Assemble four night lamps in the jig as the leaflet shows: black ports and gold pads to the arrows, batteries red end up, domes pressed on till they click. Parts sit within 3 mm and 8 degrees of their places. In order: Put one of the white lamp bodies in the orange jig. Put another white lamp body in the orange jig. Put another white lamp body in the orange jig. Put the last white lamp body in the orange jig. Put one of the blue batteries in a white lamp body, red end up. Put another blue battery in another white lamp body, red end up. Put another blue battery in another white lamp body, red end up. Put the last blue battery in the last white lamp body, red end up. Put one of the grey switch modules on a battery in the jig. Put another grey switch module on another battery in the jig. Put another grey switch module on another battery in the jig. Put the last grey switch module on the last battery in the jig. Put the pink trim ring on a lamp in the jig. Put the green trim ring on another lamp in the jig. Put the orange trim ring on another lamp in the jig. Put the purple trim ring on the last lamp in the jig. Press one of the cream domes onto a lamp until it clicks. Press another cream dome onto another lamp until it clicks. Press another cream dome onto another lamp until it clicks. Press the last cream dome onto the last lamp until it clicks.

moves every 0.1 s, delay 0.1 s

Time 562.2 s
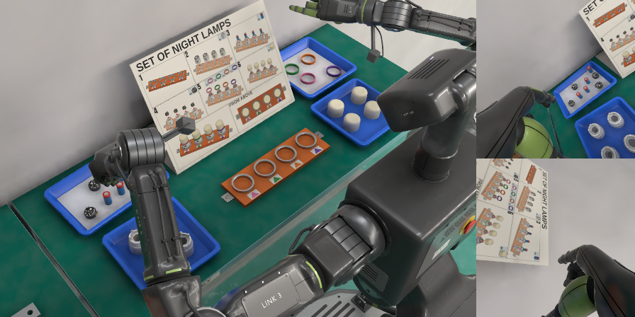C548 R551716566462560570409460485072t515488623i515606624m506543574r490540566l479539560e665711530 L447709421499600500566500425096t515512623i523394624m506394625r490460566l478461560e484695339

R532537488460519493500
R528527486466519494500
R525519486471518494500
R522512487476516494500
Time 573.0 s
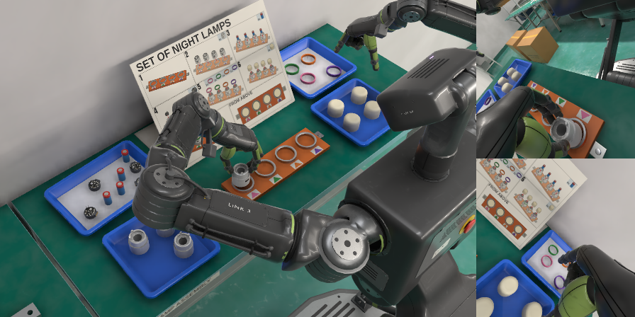C548 R576734550500600500422500562072t515488623i515606624m506543574r490540566l479539560e668710528 L501757475500600500402500480030t515478624i524432626m507433625r490457556l478458550e467693402

L500499499500500500500
L502500500499501500500
L505502501498504500500
L505504501499505500500e503497511
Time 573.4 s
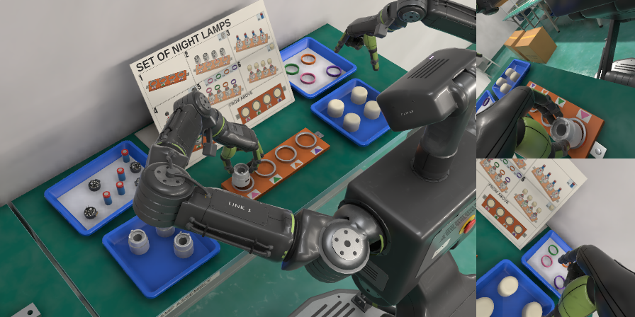C548 R576734550500600500422500562072t515488623i515606624m506543574r490540566l479539560e668710528 L502758476500600499402500483030t515478624i524432626m507433625r490457556l478458550e467693404

L502506500e502497506
L500506499e501499503
L500506498e500501501
L500505498e500501501
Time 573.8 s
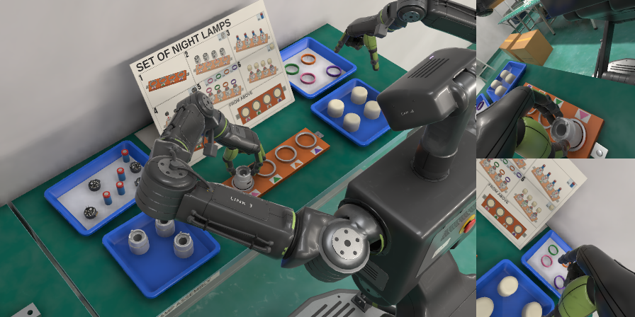C548 R576734550500600500422500562072t515488623i515606624m506543574r490540566l479539560e668710528 L503761476500600499401500485030t515478624i524432626m507433625r490457556l478458550e468692406

L500503499e501499502
L500501499
hold
hold
hold
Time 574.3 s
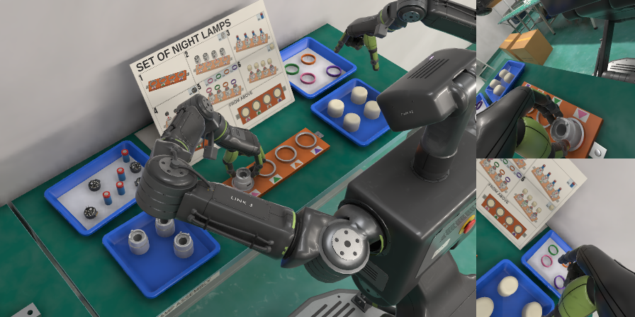C548 R576734550500600500422500562072t515488623i515606624m506543574r490540566l479539560e668710528 L503762476500600499401500485030t515478624i524432626m507433625r490457556l478458550e468692406

hold
L500499498
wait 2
Lt501486497i499508498
Lt500494499i500504499m500503499
Lt500501500i500499500m500499500
L500498499t500503500i500497500m500497500
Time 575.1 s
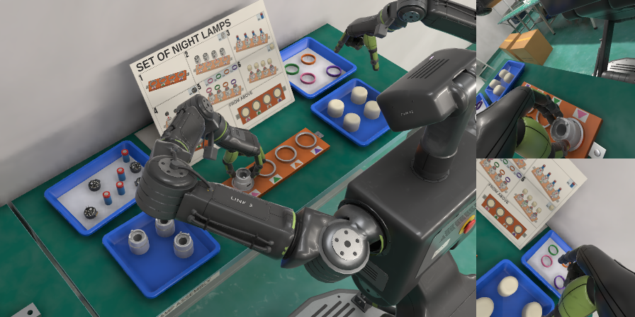C548 R576734550500600500422500562072t515488623i515606624m506543574r490540566l479539560e668710528 L503762476500600499401500485031t515479624i524432626m507433625r490457556l478458550e468692406

L500492499t500504500i500495500m500495500
L500483499500499500500t500512500i500486500m500485500r500501502l500501501
L499472498500497500500t500514500i500483500m500482500r500502506l501502505
L497464496500495500500r500501504l501502504
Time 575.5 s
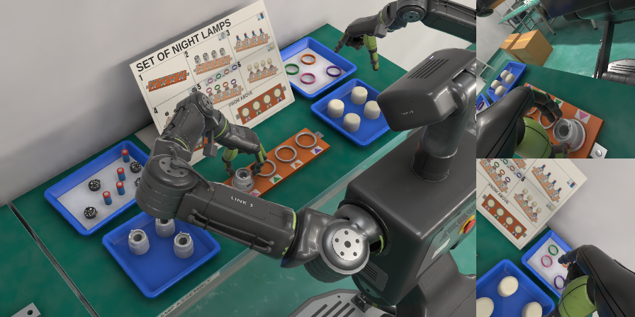C548 R576734550500600500422500562072t515488623i515606624m506543574r490540566l479539560e668710528 L502757476500600498401500483050t515487625i524422626m507422626r490457557l478459551e469689404

L490462490500490500500t500505500r500503504l501501506
L483464483500485500500t500501500r500502504
L478474478500485500500l500501504
L477488478500489500500l500500502
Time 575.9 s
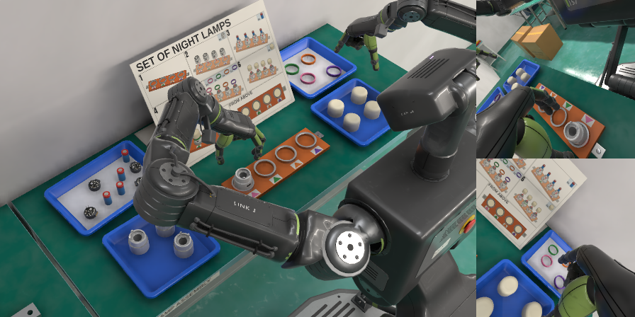C548 R576734550500600500422500562072t515488623i515606624m506543574r490540566l479539560e668710528 L497742471500600499406500467067t515494624i524412626m507412625r490461563l479460558e469684391

L484502485499494500500r500500502
L492509492
L498507497500499500500r500499501
L500502499
